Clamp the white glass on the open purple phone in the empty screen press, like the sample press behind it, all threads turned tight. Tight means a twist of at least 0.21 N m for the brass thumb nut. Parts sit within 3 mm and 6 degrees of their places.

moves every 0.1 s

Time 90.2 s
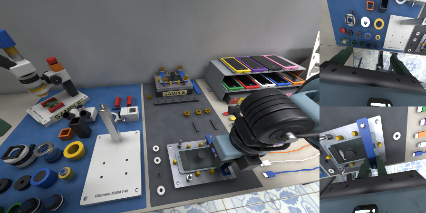C545 R549593284500600500599500514021e625529275 L426539276500600500600500504110e366517242

R499506500
R500504500
hold
hold
R500502500500500500510
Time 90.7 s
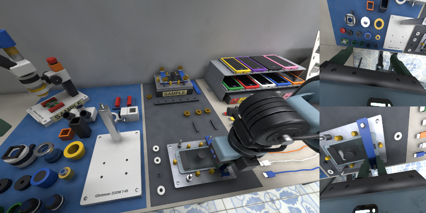C545 R549594284500600500599500514021e625530276 L426539276500600500600500504110e366517242

R500502500500500500507
hold
hold
hold
hold
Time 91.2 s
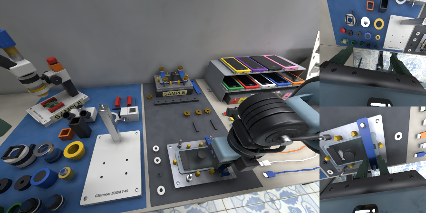C545 R549595284500600500599500514028e625531276 L426539276500600500600500504110e366517242

R501493501e500492498
R501486503
R502479513
R503476524
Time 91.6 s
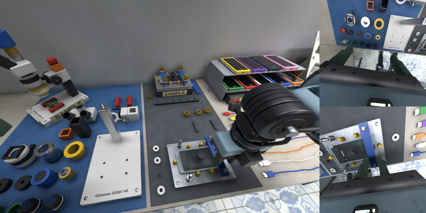C545 R549591285500600500599500514028e625527275 L426540276500600500600500504110e366518242

R505482538
R506492549500500500503
R507498554e491501509
R507500554e490500510
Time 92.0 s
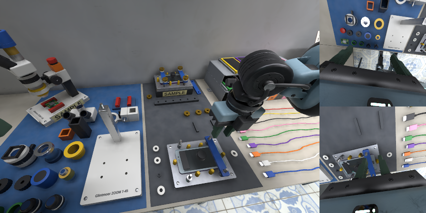C545 R552584306500600500599500514031e623527277 L426540276500600500600500504110e366518242

R507499554501499500500e487500512
R507500555e484501514
R508501555e481503516
R508501554501500500503e478502517
